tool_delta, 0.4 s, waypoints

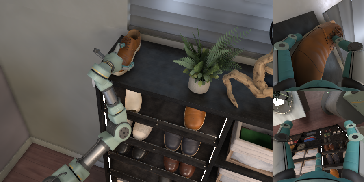R 105 893 213, 0 100 0, -41 0 91, 142, tips 0 -82 147, 71 41 147, -71 41 147. L -48 792 1042, 36 28 89, 7 -96 27, 96, tips 0 50 147, 51 -27 147, -53 -30 147. Camera 2396, 2 70 71, 100 -3 0

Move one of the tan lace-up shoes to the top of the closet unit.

R500500500500500500500 L501504498499500500522t500518500i511492500m489493500
